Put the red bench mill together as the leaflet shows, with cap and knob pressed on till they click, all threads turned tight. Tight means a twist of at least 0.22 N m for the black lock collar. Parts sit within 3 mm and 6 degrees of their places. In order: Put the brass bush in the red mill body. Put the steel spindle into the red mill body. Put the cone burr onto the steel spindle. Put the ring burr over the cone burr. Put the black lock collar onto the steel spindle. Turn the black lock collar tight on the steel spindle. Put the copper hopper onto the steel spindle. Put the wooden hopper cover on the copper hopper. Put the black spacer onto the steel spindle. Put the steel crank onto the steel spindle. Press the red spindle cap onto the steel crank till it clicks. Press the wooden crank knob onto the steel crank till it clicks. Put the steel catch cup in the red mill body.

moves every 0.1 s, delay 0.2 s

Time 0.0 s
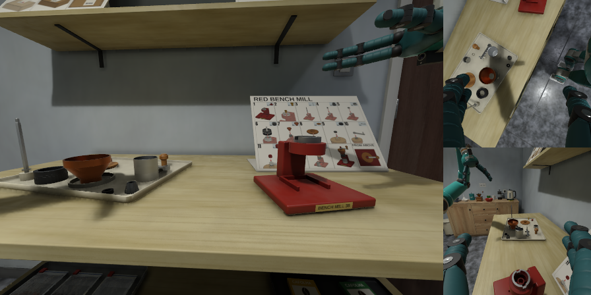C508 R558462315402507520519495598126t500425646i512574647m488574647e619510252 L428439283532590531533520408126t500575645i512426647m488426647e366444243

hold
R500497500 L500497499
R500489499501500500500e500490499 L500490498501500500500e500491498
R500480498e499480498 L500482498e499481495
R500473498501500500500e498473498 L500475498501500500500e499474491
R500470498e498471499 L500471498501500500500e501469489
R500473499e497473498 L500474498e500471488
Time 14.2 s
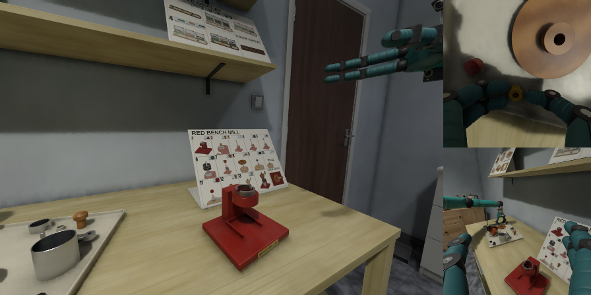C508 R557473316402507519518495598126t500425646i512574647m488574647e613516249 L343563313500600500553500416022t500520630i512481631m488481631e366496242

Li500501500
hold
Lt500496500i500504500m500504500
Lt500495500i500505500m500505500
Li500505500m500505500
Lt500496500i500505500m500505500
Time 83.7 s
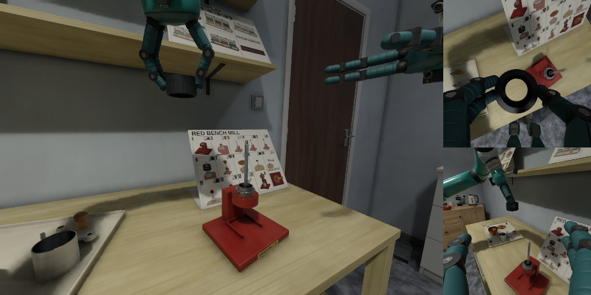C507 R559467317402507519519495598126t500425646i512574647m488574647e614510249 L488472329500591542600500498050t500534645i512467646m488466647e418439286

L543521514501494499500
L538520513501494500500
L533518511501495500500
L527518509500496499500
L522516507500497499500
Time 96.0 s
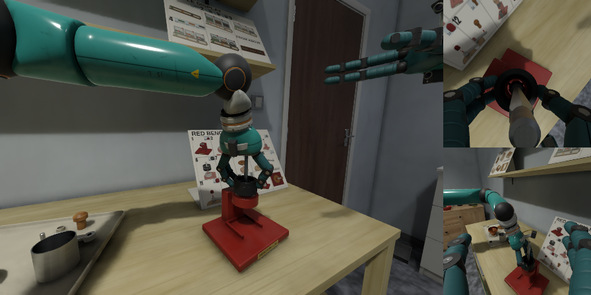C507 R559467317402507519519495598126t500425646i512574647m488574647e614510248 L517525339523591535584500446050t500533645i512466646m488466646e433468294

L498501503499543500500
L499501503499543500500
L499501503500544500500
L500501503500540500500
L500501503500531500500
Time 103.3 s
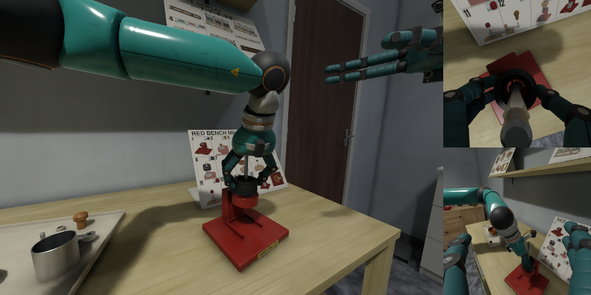C507 R559467317402507519519495598126t500425646i512574647m488574647e614510249 L517525339505591542599500489050t500533645i512466647m488465646e443465295

L497502500499547500500
L497502501499545500500
L497502502499544500500
L498502502499543500500
L498502502499541500500
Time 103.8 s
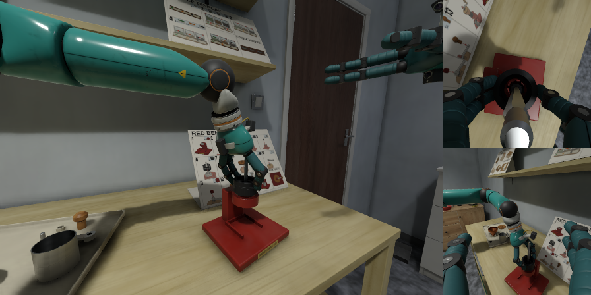C507 R559467317402507519519495598126t500425646i512574647m488574647e614510249 L517525339535591523554501416050t500532645i512466647m488465646e428469294

L498502503499542500500
L499502503499541500500
L499501503499534500500
L500501502499527500500
L500501502499521500500
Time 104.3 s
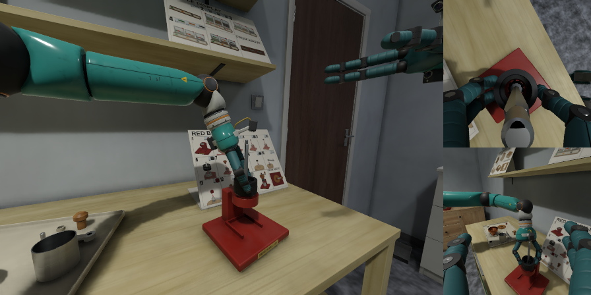C507 R559467317402507519519495598126t500425646i512574647m488574647e614510249 L516525339542591493482501402050t500533645i512466646m488465646e435474295

L500501501499517500500
L500501501499511501500
L500501501500505501500
hold
hold
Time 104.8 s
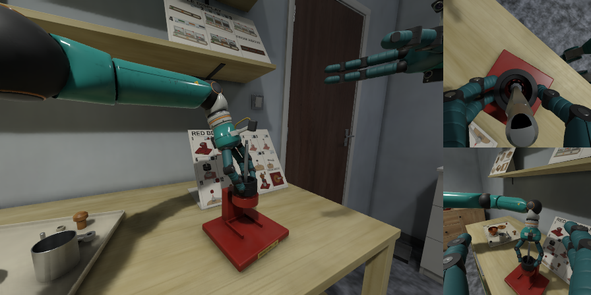C507 R559467317402507519519495598126t500425646i512574647m488574647e614510249 L516525340538591482457500410050t500533645i512466646m488465646e443474295

Lt500490498i500508499m500508499
Lt500499500i500501500m500501500
Lt500501500i500499500m500499500
Lt500502500i500497500m500497500
Lt500503500i500496500m500496500
Lt500507500i500493500m500493500
Lt500507500i500495500m500496500
Lt500505500
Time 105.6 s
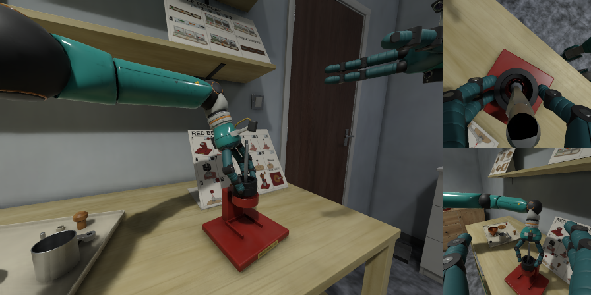C507 R559467317402507519519495598126t500425646i512574647m488574647e614510249 L516525340538591482456501410057t500537645i512463647m488462646e444474295

Lt500502500
hold
L500500500500496500500
L500500499500488500500
L499501499500479500500
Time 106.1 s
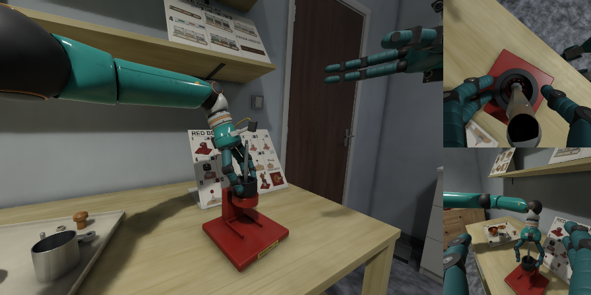C507 R559467317402507519519495598126t500425646i512574647m488574647e614510249 L516525340538591483459500409067t500543645i512459646m488459646e443474295

L499501498500470500500
L500500498500464500500
L500500498499461500500
L501500498499459500500
L501501498500458500500
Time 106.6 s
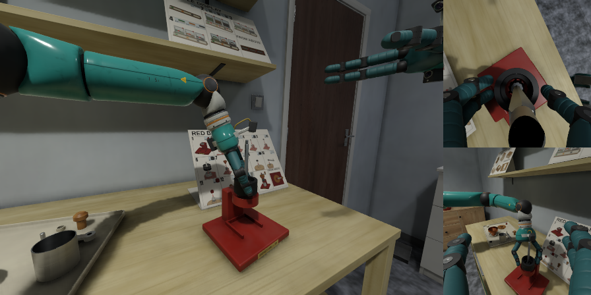C507 R559467317402507519519495598126t500425646i512574647m488574647e614510249 L516525339541591506515500401067t500543645i512459646m488459646e430472294

L501500498500457500500
L501500498500456500500
L503500498500454500500
L503500499500451500500
L503500500501449500500
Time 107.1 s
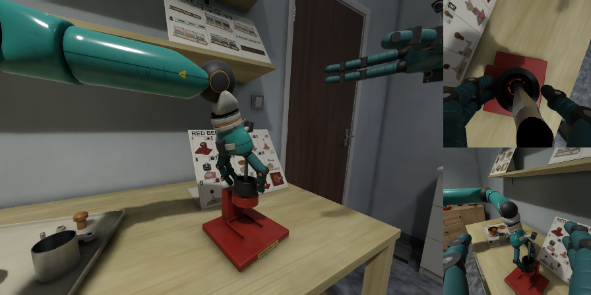C507 R559467317402507519519495598126t500425646i512574647m488574647e614510249 L516526339524591534582500443067t500543645i512459646m488459646e432466294

L504499500501446500500
L504499501501445500500
L503500501501445500500
L503500501500451501500
L502500502500459501500
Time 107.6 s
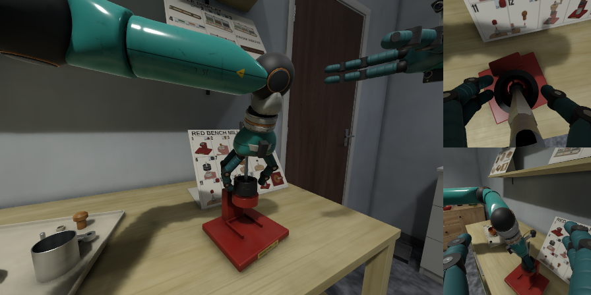C507 R559467317402507519519495598126t500425646i512574647m488574647e614510249 L517526339484591539592499539067t500543645i512459646m488459646e456465294

L502499501501470500500
L501500500501479500500
L500500501501483500500
L500500501500487500500
L501500501500493500500
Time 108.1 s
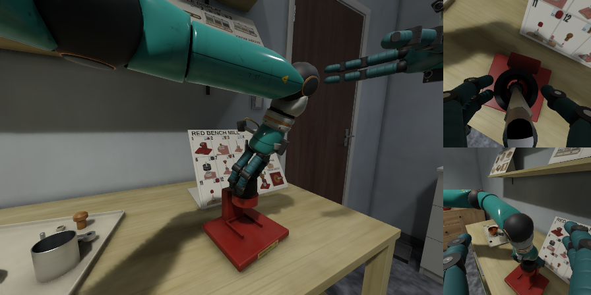C507 R559467317402507519519495598126t500425646i512574647m488574647e614510249 L517526339466591525557499582067t500543645i512459646m488459646e472467289

hold
L500500500
L499500500500500500500
Lt500496500i500504500m500504500
L500500500t500489500i500511500m500511500
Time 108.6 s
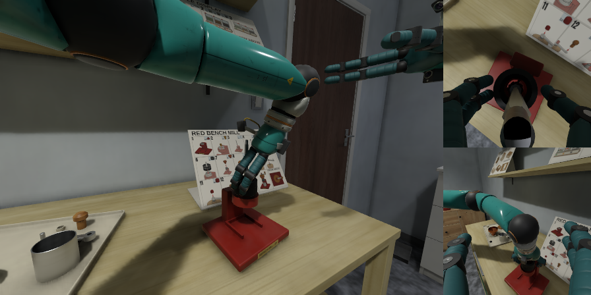C507 R559467317402507519519495598126t500425646i512574647m488574647e614510249 L517526340464591522552499586067t500543645i512459646m488459646e475468288

Lt500495500i500504500m500504500
Li500502500m500502500
Lt500499500i500501500m500501500
Lt500491498i500507499m500507499
Lt500484497i500512498m500512498
Lt500482495i500515497m500515497
L500500500500501500500t500483496
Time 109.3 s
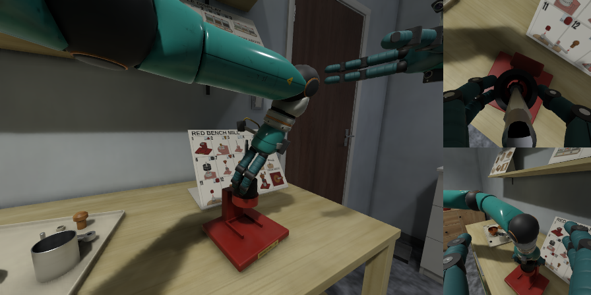C507 R559467317402507519519495598126t500425646i512574647m488574647e614510249 L517526340464591522552499586052t500534645i512465646m488465646e475468288

L500500500500509500500t500482496i500515498m500515498
L500500499500518500500i500515497
L499500498500527500500t500483496
L498500498500534500500
L498501498499542500500
L497501498499547500500
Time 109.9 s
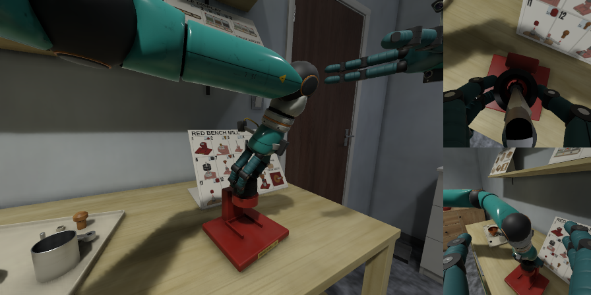C507 R559467317402507519519495598126t500425646i512574647m488574647e614510249 L517526339473590533576499565051t500533645i512466646m488465646e463465292

L496501499499549499500
L496501499499550500500
L496501499499551500500
L496501500499550500500
L496501500499547500500
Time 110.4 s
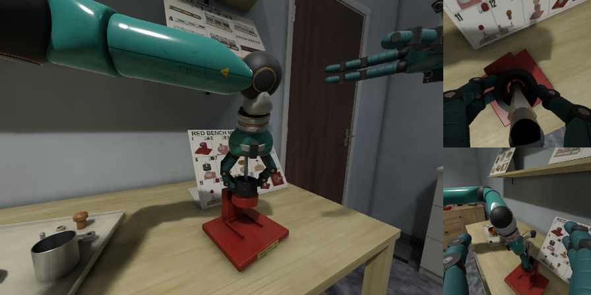C507 R559467317402507519519495598126t500425646i512574647m488574647e614510249 L517525339509590542598500480051t500534645i512466646m488466646e438464295

L497502501499545500500
L497502501499543500500
L497501502499542500500
L498502502499542500500
L498502502499542500500
